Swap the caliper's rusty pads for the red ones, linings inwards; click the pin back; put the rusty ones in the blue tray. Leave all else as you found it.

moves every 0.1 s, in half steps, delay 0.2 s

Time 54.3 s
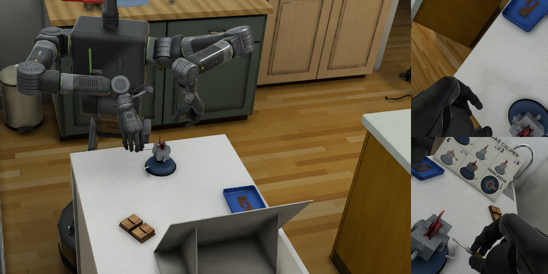C535 R467803671515598487537482409005t516536624i522556625m504557625r488550622l472552610e370754692 L505783685453588507413455480018t515476624i515430626m507456574r490460566l479461559e550726739

Rt499516495m500492496
L499498502
hold
hold
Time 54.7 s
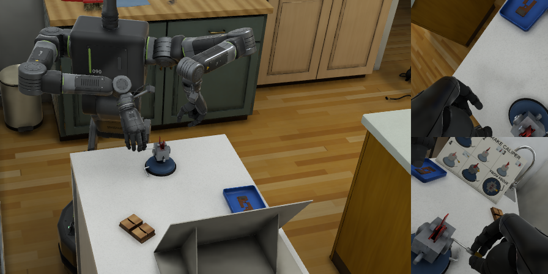C535 R468803671516598487538482409005t516536624i522556625m504557625r488550622l472552610e371754692 L506783685451587507414453481018t515476624i515430626m507456574r490460566l479461559e552728741

R499498502 L500498502
R499498502
hold
hold
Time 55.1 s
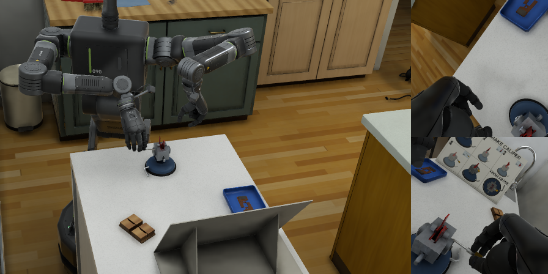C535 R468803671516598487538482409005t516536625i522555625m503557625r488550622l472552610e371754692 L506783685451587507414453481018t515476624i515430626m507456574r490460566l479461559e552728741

R497496505503486487500
R495492505507474476500
R492492502505480478500
hold
R499498502
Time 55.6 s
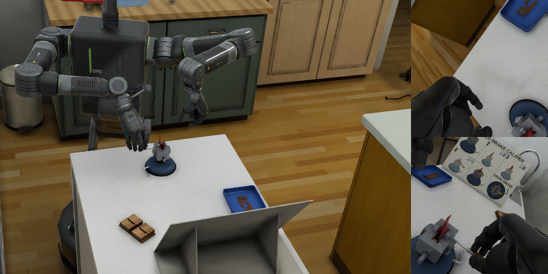C535 R468802672524597491544481412004t516536625i521555625m503556625r488550622l472552610e366756692 L506783685451587507414453481018t515476624i515430626m507456574r490460566l479461559e552728741

hold
Rm501491496
R499498502501498496500t499513495i499495498m501492496
R498498500504494491500t498511497i499496499m501493497
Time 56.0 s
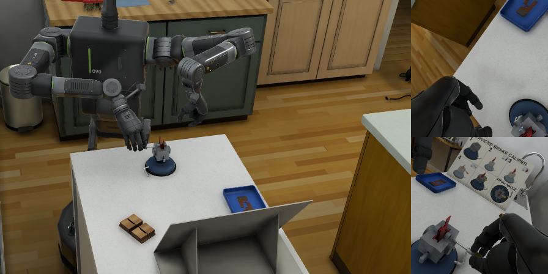C535 R468802672529596493546480414004t516536625i521554625m503556625r488550622l472552610e363758692 L506783685451587507414453481018t515476624i515430626m507456574r490460566l479461559e552728742

R498498500504494489500t498509497i499497499
Rm501494497
R499496502500498498500t499509497i500498499
Rt499508497m500495497
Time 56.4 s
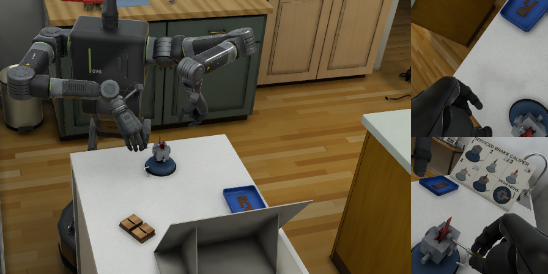C535 R468802672533594495547479414005t515536625i521555625m504556625r488550622l472552610e361759692 L506783685451587507414453481018t515476624i515430626m507456574r490460566l479461559e552728741

Rm500495498
hold
R499498502501500498500t499508498
R500498502501498496500i500499500
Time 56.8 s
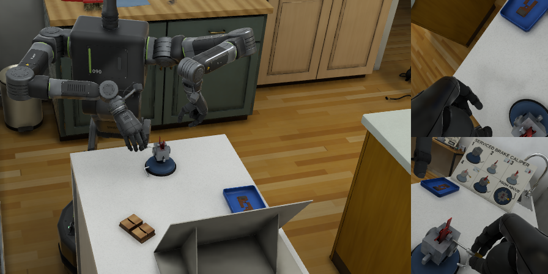C535 R469802672534594496548479415005t515535625i521555625m504556625r488550622l472552610e360760692 L506783685451587507414453481018t515476624i515430626m507456574r490460566l479461559e552728742

R503498503
R503498503
R505498505t499507498i500498499m500495498
R505498505
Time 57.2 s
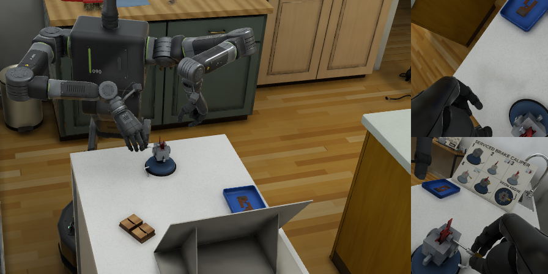C535 R469802672536593496548478415005t515536625i521555625m504557625r488550622l472552610e360760693 L506783685451587507414453481018t515476624i515430626m507456574r490460566l479461559e552728741

hold
hold
R499498502
hold
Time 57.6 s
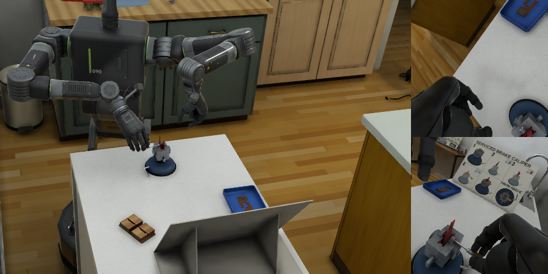C535 R470802673536593496548478415005t515536625i521555625m503557625r488550622l472552610e361760692 L506783685451587507414453481018t515476624i515430626m507456574r490460566l479461559e552728741

hold
R503498503500498500500t499511496i499496499m501494497
R507498504t500517494i499494498m501493496
R510498506
R510498506i500493498m501492496
R512498507
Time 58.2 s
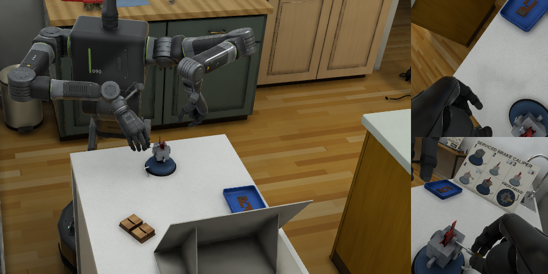C535 R471802673536593497549478416004t515536624i521555625m504557625r488550622l472552610e362760692 L506783685451587507414453481018t515476624i515430626m507456574r490460566l479461559e552728741

R513498509i500494498
R510498508t501512496i500498499
Rt501504499m500494498
R503500503t502504499m500498500
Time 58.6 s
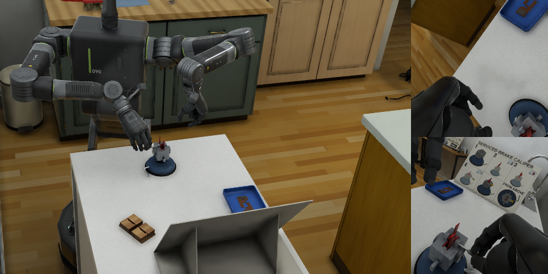C535 R473802674536593497549478416000t514540623i521551624m504556625r488550622l472552610e364760692 L506783685451587507414453481018t515476624i515430626m507456574r490460566l479461559e552728741

hold
hold
R492500502t501503499i500499500r500499500l500499500
R485500499
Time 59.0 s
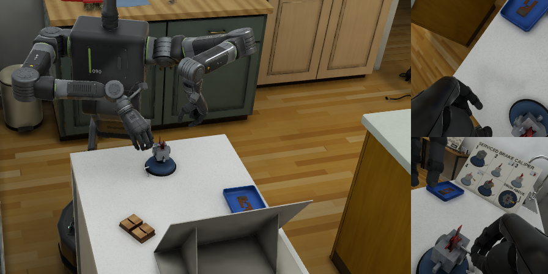C535 R474802674536593497549478416000t514542623i521552624m504554624r488550622l472552610e365760692 L506783685451587507414453481018t515476624i515430626m507456574r490460566l479461559e552728742

R481500496m500499500
R481500496
R487498499t501503499r500502500l501502500
Rt501504499i499497499m500499500
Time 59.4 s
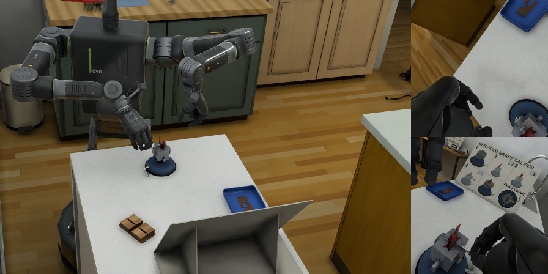C535 R473802673536593497549478416000t515542623i521553625m504554625r488549622l472551610e363760692 L506783686451587507414453481018t515476624i515430626m507456574r490460566l479461559e552728742

R498498500t500500502i500498501m500497501
hold
Rt501499500i500499499m500501500
Rt501509497i499494498m500497499
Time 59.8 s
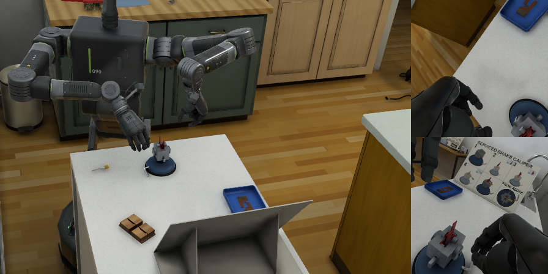C535 R471802673536593497549478416000t514542623i521553625m504552625r488551622l473553610e362760692 L506783685451587507414453481018t515476624i515430626m507456574r490460566l479461559e552728741

Rt502515495i499492497m500496498
Rt501508498i500495499m500497500
Rt501504499i500496499m500499500
Rt501502499i500497499
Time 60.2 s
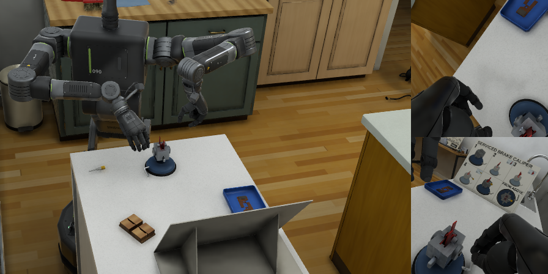C535 R471802673536593497549478416000t514543624i521552626m504551625r488551622l473553610e362760692 L506783685451587507414453481018t515476624i515430626m507456574r490460566l479461559e552728741

hold
Rt501503499
Rt501503499i500500499
hold
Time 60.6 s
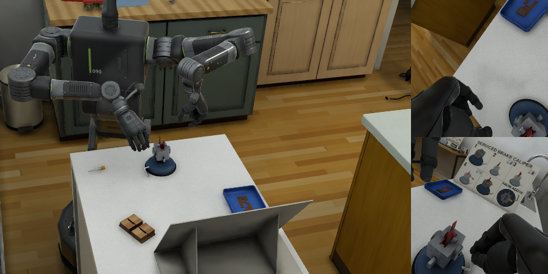C535 R471802673536593497549478416000t514541624i521550625m504550625r488551622l473553610e362760692 L506783685451587507414453481018t515476624i515430626m507456574r490460566l479461559e552728741

hold
hold
Ri500501500
hold
hold
hold
hold
Rt501503499
hold
hold
Rt501504499
hold
hold
Ri501502500
hold
Rt501503499
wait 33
Rt500503498
hold
hold
Rt501505499
R494498501500504500500t501504499i501505501
R485498499503514503500t500499500i501506501m500504500r500504500l499504500
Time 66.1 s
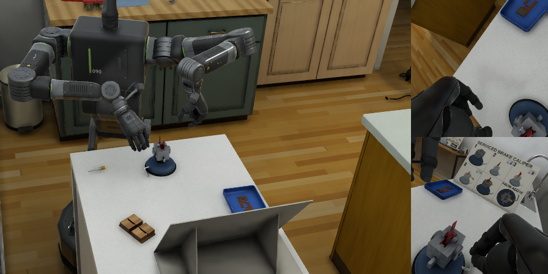C535 R471802673536593497549478416000t514540624i522549625m504550625r488551622l473553610e362760692 L506783685451587507414453481018t515476624i515430626m507456574r490460566l479461559e552728741

R474500496506528507500t500491500i501512501m500510500r500510500l499508500
R466502494509542510500t500488500i501516501m500513500l500511500
R461504493509552512500i500514500r500508500l501507500
R459506493511556512500i499507499r500505500l500506500
